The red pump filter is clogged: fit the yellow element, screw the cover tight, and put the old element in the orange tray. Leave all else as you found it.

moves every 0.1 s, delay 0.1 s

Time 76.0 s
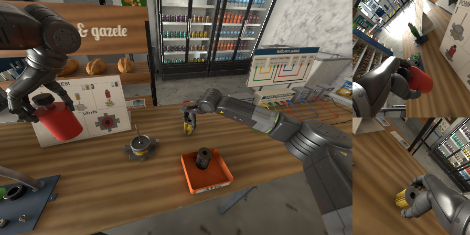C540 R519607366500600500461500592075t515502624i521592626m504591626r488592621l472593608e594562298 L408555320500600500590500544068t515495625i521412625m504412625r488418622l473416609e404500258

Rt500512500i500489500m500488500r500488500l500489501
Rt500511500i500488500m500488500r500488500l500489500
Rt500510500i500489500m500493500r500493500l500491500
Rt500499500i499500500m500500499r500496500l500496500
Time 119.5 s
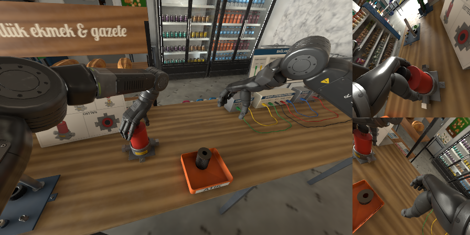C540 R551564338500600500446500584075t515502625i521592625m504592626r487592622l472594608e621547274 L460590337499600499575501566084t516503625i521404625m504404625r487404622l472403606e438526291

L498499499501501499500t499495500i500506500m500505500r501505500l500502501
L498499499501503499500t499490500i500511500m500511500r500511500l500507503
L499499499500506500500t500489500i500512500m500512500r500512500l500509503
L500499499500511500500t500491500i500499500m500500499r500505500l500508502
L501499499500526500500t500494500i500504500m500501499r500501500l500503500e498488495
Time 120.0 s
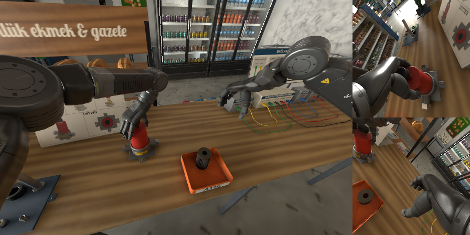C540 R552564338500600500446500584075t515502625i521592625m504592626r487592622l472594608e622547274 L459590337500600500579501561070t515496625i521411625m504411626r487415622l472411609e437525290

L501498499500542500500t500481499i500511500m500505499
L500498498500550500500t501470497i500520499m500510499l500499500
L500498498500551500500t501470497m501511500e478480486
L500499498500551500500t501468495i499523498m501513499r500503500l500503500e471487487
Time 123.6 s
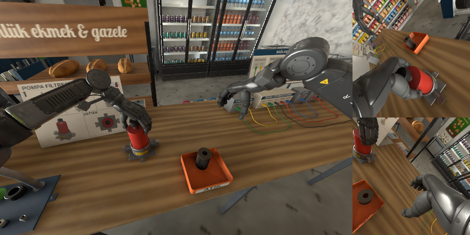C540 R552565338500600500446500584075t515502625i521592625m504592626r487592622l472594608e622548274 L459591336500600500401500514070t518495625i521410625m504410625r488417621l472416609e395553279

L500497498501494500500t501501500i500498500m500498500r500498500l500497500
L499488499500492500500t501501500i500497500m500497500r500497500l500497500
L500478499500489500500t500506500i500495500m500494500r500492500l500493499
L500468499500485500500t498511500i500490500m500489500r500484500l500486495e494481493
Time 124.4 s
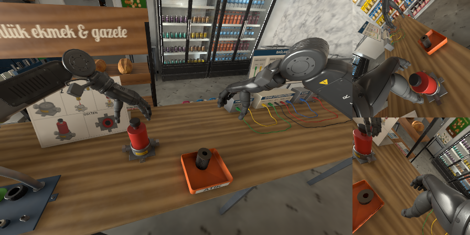C540 R552565338500600500446500584075t515502625i521592625m504592626r487592622l472594608e622548274 L459572335500600500403500477096t516511623i521394624m504394625r488397622l472397603e390544274

L473473474500477500500e473486466
L469481470500478500500e471491461
L470485472500481500500e475494463
L475489477500485500500
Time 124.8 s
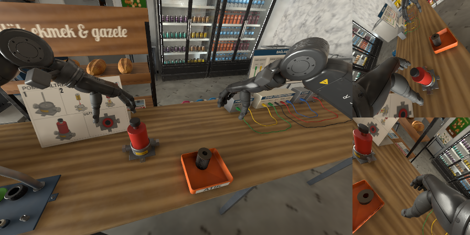C540 R552565338500600500446500584075t515502625i521592625m504592626r487592622l472594608e622548274 L448562325500600500415500447096t515512623i521394624m504394625r487393622l473398604e380538261

L482492482500489500500
L490496490
L497498496499498500500
L500499499
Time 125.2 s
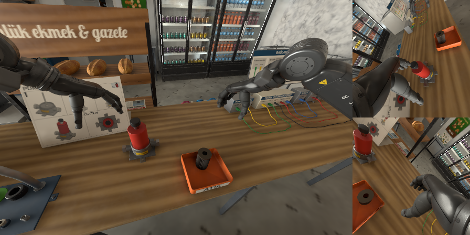C540 R552565339500600500446500584075t515502625i521592625m504592626r487592622l472594608e622548275 L442560320500600500423500436096t515512623i521394624m504394625r487393622l473398604e374538251

hold
hold
hold
L500498499
L501498499
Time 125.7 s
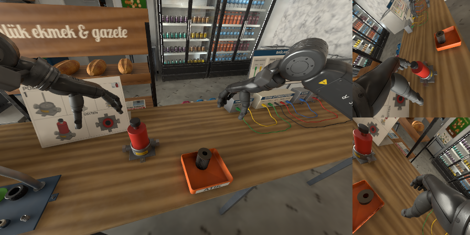C540 R552565339500600500446500584075t515502625i521592625m504592626r487592622l472594608e622548274 L442560320500600500423500436096t515512623i521394624m504394625r487393622l473398604e374538251

hold
hold
hold
hold
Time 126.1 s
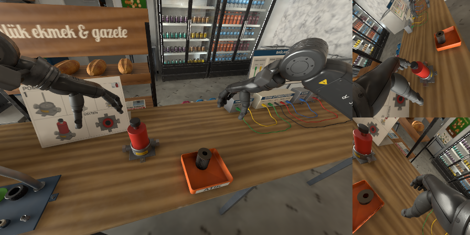C540 R552565339500600500446500584075t515502625i521592625m504592626r487592622l472594608e622548274 L442560320500600500423500436096t515512623i521394624m504394625r487393622l473398604e374538251

hold
hold
hold
hold
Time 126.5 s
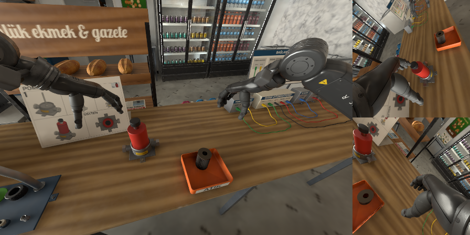C540 R552565339500600500446500584075t515502625i521592625m504592626r487592622l472594608e622548274 L442560320500600500423500436096t515512623i521394624m504394625r487393622l473398604e374538251

hold
hold
hold
hold
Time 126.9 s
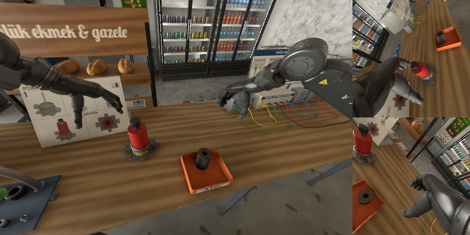C540 R552565339500600500446500584075t515502625i521592625m504592626r487592622l472594608e622548274 L442560320500600500423500436096t515512623i521394624m504394625r487393622l473398604e374538251

done
